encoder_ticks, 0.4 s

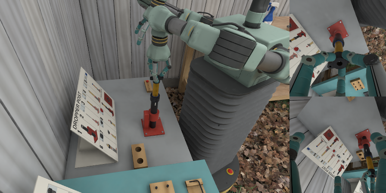R joints 113 63 -70 134 -127 143 102, 354 -303 410, 29 -7 -95, -9 99 -10, 142, tips 0 -82 146, 70 40 146, -70 40 147. L joints 113 -1 -94 90 -100 104 -142, 413 -102 336, 0 0 -100, -95 32 0, 26, tips 0 19 145, 10 -8 143, -31 -6 147. Torso joints 337. Base. Camera 797 452 799, -38 -65 -66, -87 49 3
3334,2760,1251,3570,600,3672,3203,142,0,-82,146,70,40,146,-70,40,147,3330,2038,982,3069,909,3232,431,26,0,19,145,10,-8,143,-31,-6,147,337,0,0,2048

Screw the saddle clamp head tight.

3335,2758,1252,3570,600,3673,3205,108,0,-65,147,51,29,147,-51,29,147,3330,2044,981,3072,908,3233,422,50,0,34,146,29,-17,146,-30,-15,146,337,0,0,2048
